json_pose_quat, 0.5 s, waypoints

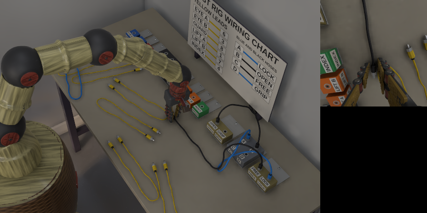R 616 259 23, -4 13 -99, -96 -28 0, 22. Base. Camera 354 -866 1502, 11 62 -78, 99 -17 1
{"arm": {"position": [0.616, 0.259, 0.023], "rotation": [0.038, -0.799, 0.598, 0.054], "gripper": 0.022}, "base": [0.000, 0.000, 0.000]}

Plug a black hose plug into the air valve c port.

{"arm": {"position": [0.617, 0.260, 0.021], "rotation": [0.042, -0.799, 0.598, 0.054], "gripper": 0.000}}
